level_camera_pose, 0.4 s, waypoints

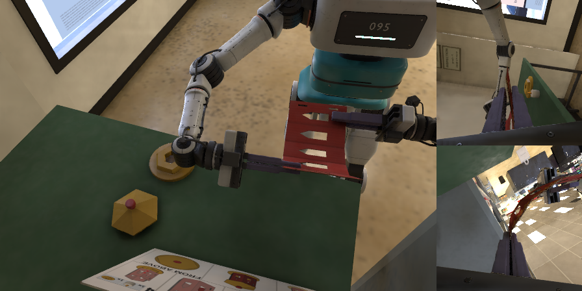R 136 567 378, 97 0 -23, 18 -61 77, 1. L 276 597 554, -97 1 23, 7 96 28, 12. Base. Camera 755, -5 78 62, 100 6 0
R534642345597500477518439577001 L569649388403501523507596528012 B500500500

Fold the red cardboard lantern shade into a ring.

R534642345597500477518439577000 L569649388403501523507596528000
